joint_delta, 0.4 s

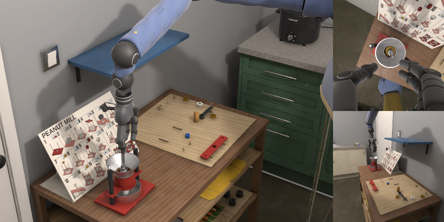R joints 96 17 -113 78 -71 8 -107, 882 -63 1067, 1 -2 -100, -21 -98 2, 55, tips 0 -39 176, 15 37 178, -15 38 178. Torso joints 922. Base. Camera 714 1522 2129, 1 -86 -51, -100 0 -1

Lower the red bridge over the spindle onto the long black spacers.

R483616524662494425808501t500500500i500500500m500500500 T495 B500500500
